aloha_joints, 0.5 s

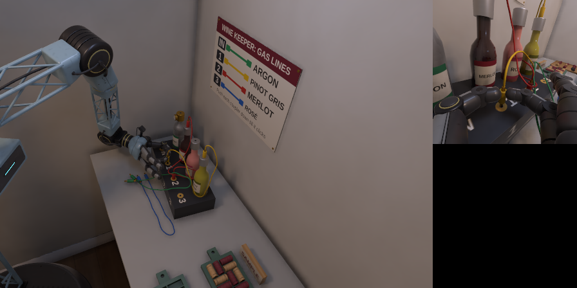R joints -51 71 15 100 74 -93 73, 591 455 108, 94 -32 -14, -31 -95 7, 6, tips 0 -19 158, 30 94 177, 0 11 161, -30 94 177. Torso joints 601. Base. Camera 677 -432 942, 10 76 -64, 99 -3 12
[-0.894, 1.243, 0.258, 1.746, 1.299, -1.619, 1.275, 0.04, 0.000, -0.019, 0.158, 0.030, 0.094, 0.177, 0.000, 0.011, 0.161, -0.030, 0.094, 0.177, 0.601, 0.000, 0.000, 0.000]

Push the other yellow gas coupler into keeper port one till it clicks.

[-0.894, 1.254, 0.256, 1.738, 1.297, -1.618, 1.278, 0.00, 0.000, -0.010, 0.153, 0.030, 0.094, 0.176, 0.000, -0.002, 0.154, -0.030, 0.094, 0.177, 0.601, 0.000, 0.000, 0.000]
